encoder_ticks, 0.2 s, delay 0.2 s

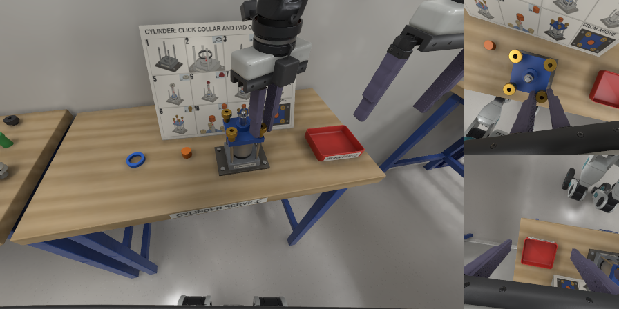R joints 123 54 -104 94 -70 102 -153, 455 -312 197, 0 0 -100, -21 98 0, 128. L joints 124 -5 -116 70 -47 78 96, 459 -61 141, -1 -1 -100, 55 -83 0, 24. Torso joints 280. Base. Head 0 50. Camera 147 1 424, 64 1 -77, 1 -100 0
3448,2668,863,3114,1251,3208,307,128,3455,1993,724,2848,1510,2938,3139,24,280,0,0,2048,2054,2620

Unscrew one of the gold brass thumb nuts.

3448,2668,863,3114,1251,3208,306,128,3524,1948,616,2846,1637,2886,3695,0,280,0,0,2048,2053,2620
